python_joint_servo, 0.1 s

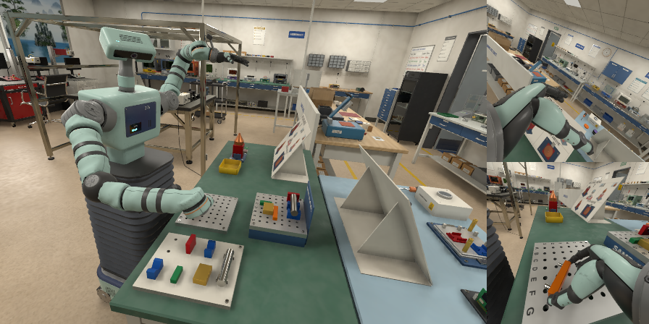R joints 51 41 -29 62 140 -112 1, 497 -199 39, -56 25 -79, 41 91 0, 44, tips 12 2 105, 13 79 106, 5 37 56. L joints 24 136 23 125 -125 73 -39, 447 271 533, 88 -37 -28, -39 -92 0, 81, tips 13 10 103, 18 -89 104, 3 -89 105. Torso joints 258. Base. Camera 858 -808 548, -29 87 -41, 94 34 7
right.servo_j([0.890, 0.710, -0.502, 1.084, 2.444, -1.951, 0.012])
right.gripper.move(0.044)
right.move_thumb(0.012, 0.002, 0.105)
right.move_index(0.013, 0.079, 0.106)
right.move_middle(0.005, 0.037, 0.056)
left.servo_j([0.412, 2.370, 0.398, 2.178, -2.184, 1.277, -0.681])
left.gripper.move(0.081)
left.move_thumb(0.013, 0.010, 0.103)
left.move_index(0.018, -0.089, 0.104)
left.move_middle(0.003, -0.089, 0.105)
torso.move(0.258)
base.move(0.000, 0.000, 0.000)

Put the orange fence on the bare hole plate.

right.servo_j([0.883, 0.735, -0.489, 1.163, 2.415, -1.929, 0.011])
right.gripper.move(0.029)
right.move_thumb(0.013, 0.014, 0.105)
right.move_index(0.013, 0.067, 0.107)
right.move_middle(0.005, 0.037, 0.055)
left.servo_j([0.413, 2.370, 0.398, 2.178, -2.184, 1.277, -0.681])
